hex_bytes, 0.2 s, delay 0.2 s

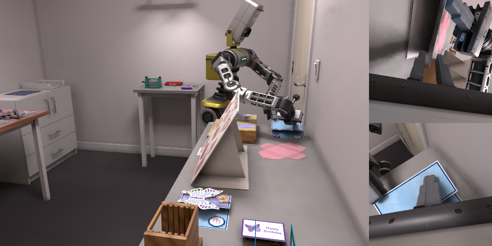R 549 434 1484, 50 57 65, 80 0 -60, 0. L 467 437 1544, -9 37 -93, -8 -93 -36, 20. Base. Camera 488, -1 28 96, 100 2 0

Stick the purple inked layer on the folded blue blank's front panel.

7CB7FC833800800800FFF7FF7FB725800800800D16800800800
